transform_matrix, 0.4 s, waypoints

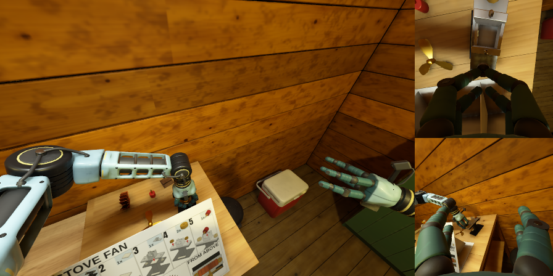R 435 -329 370, 60 80 -7, 73 -58 -37, 112, tips 19 -66 131, 19 66 131, -19 66 131, -19 -66 131. L 446 113 130, 2 0 -100, 36 -93 0, 6, tips 19 9 129, 19 -13 131, -19 -10 131, -19 10 131. Base. Camera 133 3 714, 78 5 -62, 7 -100 0
right matrix: 0.332 0.731 0.596 0.435 -0.169 -0.575 0.800 -0.329 0.928 -0.367 -0.067 0.370; gripper: 0.112; thumb: 0.019 -0.066 0.131; index: 0.019 0.066 0.131; middle: -0.019 0.066 0.131; ring: -0.019 -0.066 0.131
left matrix: 0.934 0.358 0.018 0.446 0.358 -0.934 0.003 0.113 0.018 0.003 -1.000 0.130; gripper: 0.006; thumb: 0.019 0.009 0.129; index: 0.019 -0.013 0.131; middle: -0.019 -0.010 0.131; ring: -0.019 0.010 0.131
base: 0.000 0.000 0.000

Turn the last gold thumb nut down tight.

right matrix: 0.334 0.730 0.596 0.436 -0.168 -0.576 0.800 -0.328 0.928 -0.367 -0.070 0.370
left matrix: 1.000 -0.002 -0.006 0.444 -0.002 -1.000 0.000 0.122 -0.006 0.000 -1.000 0.118; gripper: 0.000; thumb: 0.018 -0.003 0.124; index: 0.019 0.011 0.119; middle: -0.019 0.013 0.119; ring: -0.019 -0.013 0.119
base: 0.000 0.000 0.001
